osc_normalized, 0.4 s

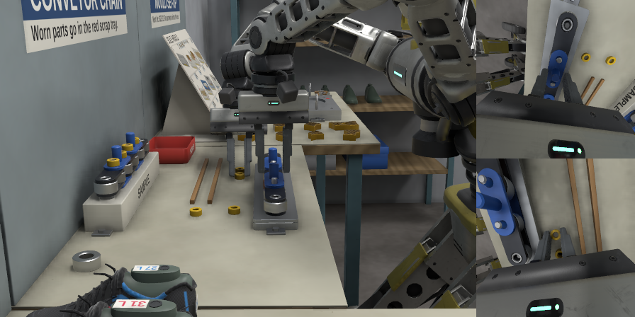R 419 37 16, -1 35 -94, 100 3 0, 19. L 351 205 72, 0 0 -100, 100 3 0, 30. Base. Camera 343 1154 326, 7 -97 -25, -100 -6 -3

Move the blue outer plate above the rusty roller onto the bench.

[-0.002, 0.000, 0.001, -0.006, 0.003, -0.007, 0.38, 0.000, 0.000, 0.000, 0.000, 0.000, 0.000, 1.00, 0.000, 0.000, 0.000]
